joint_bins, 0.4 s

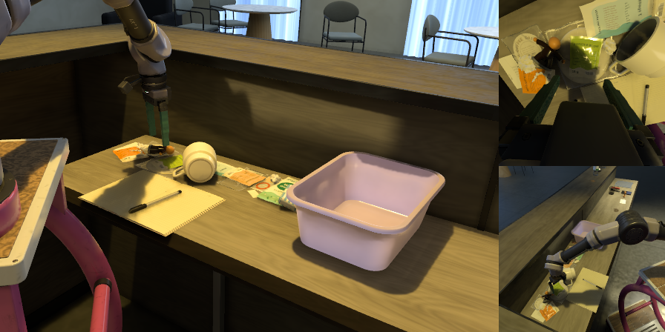R joints -69 71 1 57 -20 58 36, 496 616 91, 5 2 -100, 35 -94 0, 80. Camera 461 -627 539, 21 89 -40, 98 -21 4

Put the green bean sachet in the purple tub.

128 132 128 128 129 123 130 255
